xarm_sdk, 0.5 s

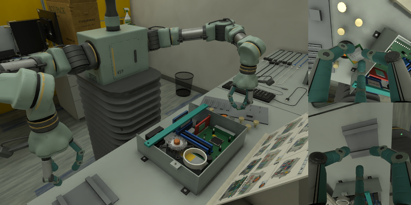R 401 -454 170, 0 -1 -100, -74 67 0, 45, tips 0 -30 147, 26 15 146, -26 15 147. L 559 249 128, 4 -2 -100, 85 -53 4, 22, tips 0 13 143, 21 -7 146, -22 -7 146. Base. Camera 833 -525 587, -62 59 -51, 70 72 -2
right.set_servo_cartesian([401.5, -453.6, 169.8, -179.8, -0.2, -132.2])
right.set_gripper_position(268)
right.move_thumb(0.0, -30.0, 146.7)
right.move_index(26.3, 15.5, 146.4)
right.move_middle(-26.4, 15.4, 146.6)
left.set_servo_cartesian([558.7, 249.1, 128.3, 177.4, -0.3, 58.0])
left.set_gripper_position(133)
left.move_thumb(0.0, 12.7, 143.2)
left.move_index(20.9, -6.7, 146.4)
left.move_middle(-21.6, -7.2, 146.4)
base.move(0.0, 0.0, 0.0)

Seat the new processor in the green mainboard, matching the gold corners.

right.set_servo_cartesian([401.3, -453.9, 169.7, -179.8, -0.2, -132.2])
right.set_gripper_position(271)
right.move_thumb(0.0, -30.1, 146.7)
right.move_middle(-25.8, 15.0, 146.6)
left.set_servo_cartesian([550.0, 120.8, 126.4, 175.7, 0.4, 12.1])
left.set_gripper_position(44)
left.move_thumb(0.0, 12.6, 143.2)
left.move_index(8.3, -4.4, 141.9)
left.move_middle(-8.9, -5.5, 141.8)
base.move(0.0, -0.1, 0.0)
